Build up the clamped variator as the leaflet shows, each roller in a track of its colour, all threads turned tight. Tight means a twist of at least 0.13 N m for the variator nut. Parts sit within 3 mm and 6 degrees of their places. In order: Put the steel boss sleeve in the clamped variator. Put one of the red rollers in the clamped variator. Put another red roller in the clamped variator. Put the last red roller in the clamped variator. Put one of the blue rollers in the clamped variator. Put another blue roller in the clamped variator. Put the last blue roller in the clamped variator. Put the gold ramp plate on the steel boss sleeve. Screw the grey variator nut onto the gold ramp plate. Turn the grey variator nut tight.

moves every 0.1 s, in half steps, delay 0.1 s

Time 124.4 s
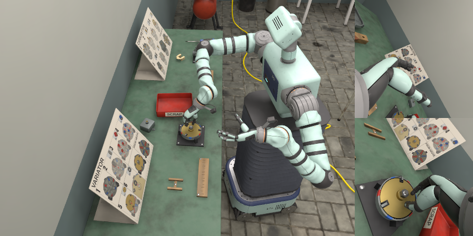C547 R508808522500600500406500466012t513522605i513557605m506536562e530750604 L544739460431485571572474565081t513510603i518411604m503411605e642791431

R505498494498416499500
R503498504498404499500
R500496504498402499500
R499496502498402499500
R500496500498408499500
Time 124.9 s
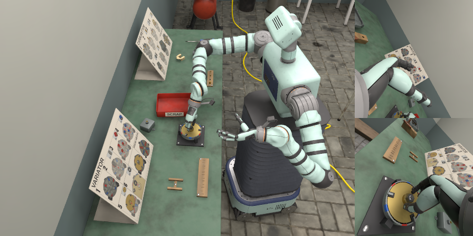C547 R509808518500600501456501410019t512518605i513561605m506536562e530754612 L544739461431485571572474565081t513510603i518411604m503411605e642791431

R502496501496442498500
hold
hold
hold
hold
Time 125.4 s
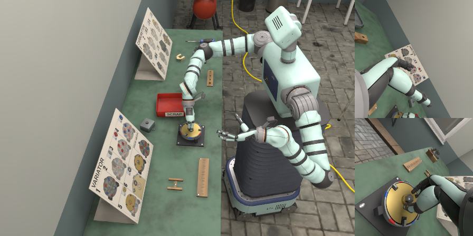C547 R509808518500600500499500400019t512518605i513561605m506536562e531758611 L544739460431485571572474565081t513510603i518411604m503411605e642791431

hold
R500498504
hold
hold
hold
Rt500506500i500495500
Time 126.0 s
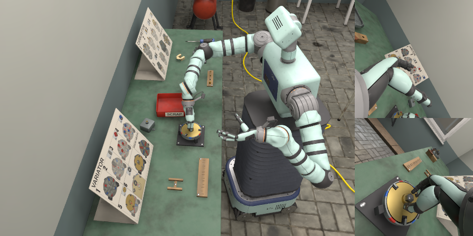C547 R509808519501600500499500400019t512518605i513561605m506536562e531758611 L544739460431485571572474565081t513510603i518411604m503411605e642791431

R504496502
Rt500506500
Rt500505500i500495500
R501496503t500504500i500495500
Rt500505500i500495500
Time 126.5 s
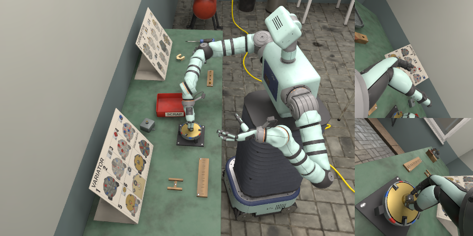C547 R509808519501600500499500400009t513524605i513555605m506536562e531758611 L544739460431485571572474565081t513510603i518411604m503411605e642791431

Rt500499500i500495500
R502496501499504502500t501515495i502485495m500500499
R502496501499526502500t504530486i506472486m500500497
R503498504500548500500t506541475i508464475
R503496504500556500500i508465476m500500497
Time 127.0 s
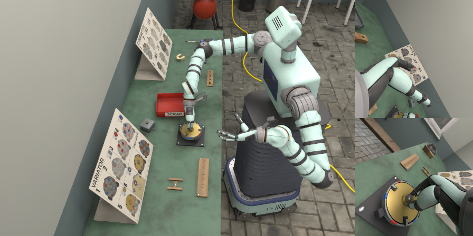C547 R509808518500600500485500401005t512526604i513551605m506536561e530757612 L543739460431485571572474565081t513510603i518411604m503411605e642791431

R501496503500554500500t507540476i508464476m500500497
R501496503500550500500
R501496503500546500500t511539476m500500497
R498494504500540500500
R500494504500534500500
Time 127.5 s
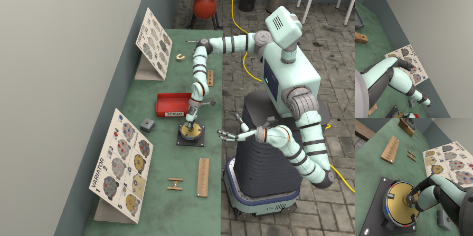C547 R509808518500600500441500419003t505528603i515551605m506536557e530751611 L544739460431485571572474565081t513510603i518411604m503411605e642791431

R500496504500530500500t515539476m500500497
R500496504500526500500
R500494504500522500500
R500494504500518500500t517539476i507465476m500501499
R499494506502516501500
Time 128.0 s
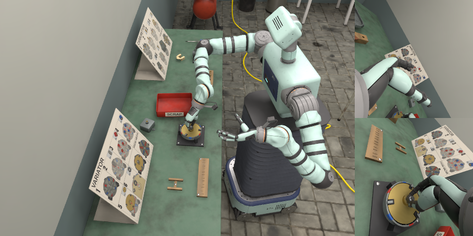C547 R509808518500600499423500437003t505528603i515550605m506536553e530751608 L544739460431485571572474565081t513510603i518411604m503411605e642791431

R499494506502514501500t518539475
R500496504500514500500
R500494504500514500500
R499494506501514498500
R499496506501514498500t518540475i508465477
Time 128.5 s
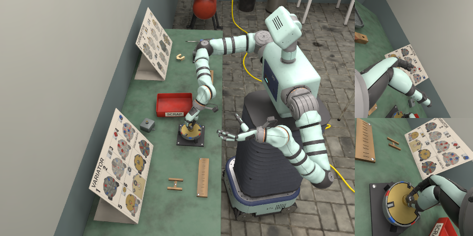C547 R509808518500600499415499447004t506528604i515551605m506537553e530750606 L544739460431485571572474565081t513510603i518411604m503411605e642791431

R502496505502516501500
R502494505502516501500
R502496505500514500500
R501496507500514500500
R501496507501514498500t517541474i508465478
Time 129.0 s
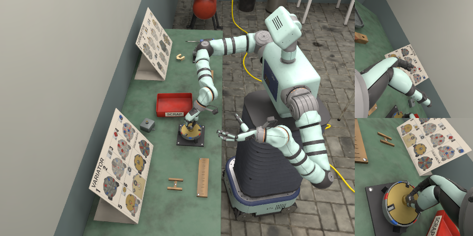C547 R509808518499600499409499459005t508527604i514551605m506537553e530749603 L543739460431485571572474565081t513510603i518411604m503411605e642791431

R502496505501514498500
R502496505500514500500
R502496505500510500500
R502496505501506498500
hold
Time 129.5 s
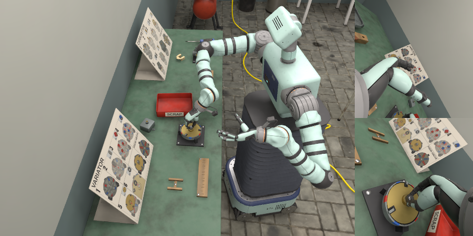C547 R509808518500600499405499468005t509527604i514551605m506537553e530749601 L544739460431485571572474565081t513510603i518411604m503411605e642791431

Rt517541473
hold
R503496504500500500500
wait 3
R503496504500500500500
hold
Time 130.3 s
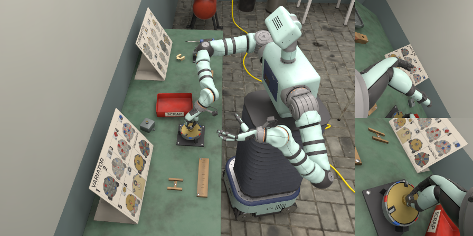C547 R509808518500600499405500468005t509527604i514551605m506537553e530749600 L543739460431485571572474565081t513510603i518411604m503411605e642791431

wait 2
Rt517541474i508465478
Rt510521492i502482493
Rt500499500i500500501
Ri500501500
Rt501499500i501501500
R501498503t501498500i500501499
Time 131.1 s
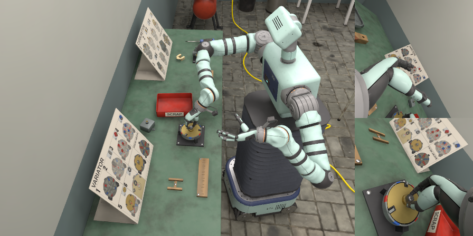C547 R509808518500600499405500468008t508525604i514554606m506537553e530749601 L544739460431485571572474565081t513510603i518411604m503411605e642791431

Rt501497499i500502499
Rt503490500i500509500m500499504
Rt503489500i499513499m500500505
Rt502492501i499509500m500500506
Rt501497500i499502500m499500505
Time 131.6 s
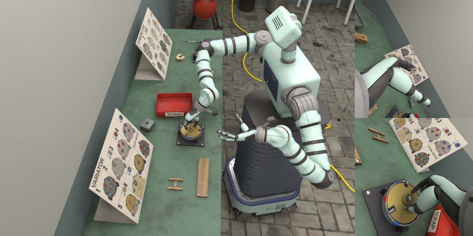C547 R509808518500600499405500468022t511516604i513564605m506537557e530749600 L544739460431485571572474565081t513510603i518411604m503411605e642791431

Rt501500500m499500504
hold
Rm500500502
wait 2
R503494504500502500500t500497500i500503500
R502494505
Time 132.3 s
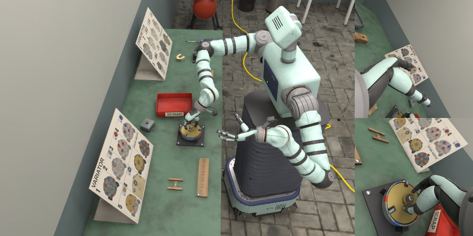C547 R509808518500600500405500468023t512515604i513564605m505537562e530749600 L544739460431485571572474565081t513510603i518411604m503411605e642791431

R500496504500502500500i500503500
hold
Rt501499500
R504494502
R504490502
R501486503
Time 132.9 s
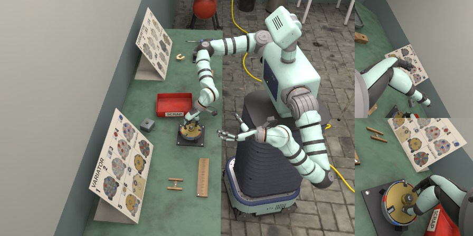C547 R509807519500600500405500469028t513512604i513567605m505537562e530748600 L544739460431485571572474565081t513510603i518411604m503411605e642791431

R501472503494504499500
R504458506487508498500
R506448514480512499500
R510446520476514499500
R514450527474516499500
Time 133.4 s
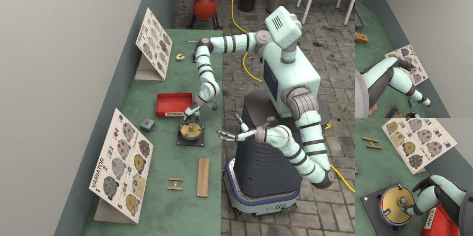C547 R509799520500600490403498475028t513512604i513567605m505537562e530745605 L544739460431485571572474565081t513510603i518411604m503411605e642791431

R516456532471518499500
R517462533471516499500
R517464533470516497500
R518466536470518497500
R518466536472518498500
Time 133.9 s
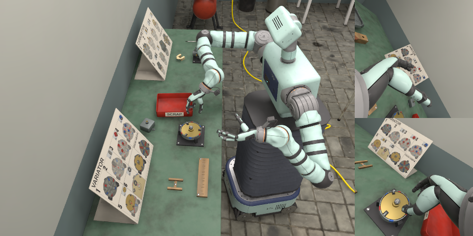C547 R513787527498593464400495492028t513512604i513567605m505537562e530743619 L544739460431485571572474565081t513510603i518411604m503411605e642791431

R520470536472516498500
R522470537472516498500
R523472540472516498500
R524476543474516499500
R526484546476514499500
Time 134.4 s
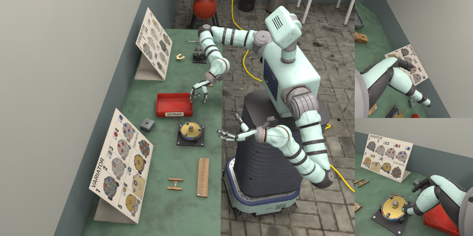C547 R518778536491580440401497510028t513512604i513567605m505537562e534744634 L544739460431485571572474565081t513510603i518411604m503411605e642791431

R526494544480512499500
R516496528489506499500
R506498510
hold
hold
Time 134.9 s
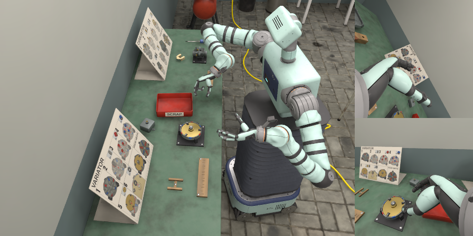C547 R523776544486570430402500519028t513512604i513567605m505537562e537746643 L544739461431485571572474565081t513510603i518411604m503411605e642791431

hold
hold
hold
hold
hold
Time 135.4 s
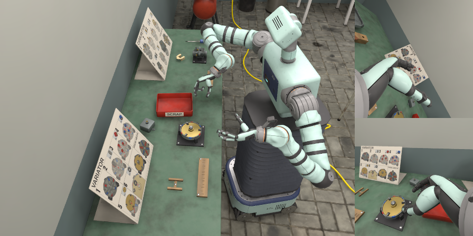C547 R523777544487571431402500519028t513512604i513567605m505537562e537746643 L544739460431485571572474565081t513510603i518411604m503411605e642791431

hold
hold
hold
hold
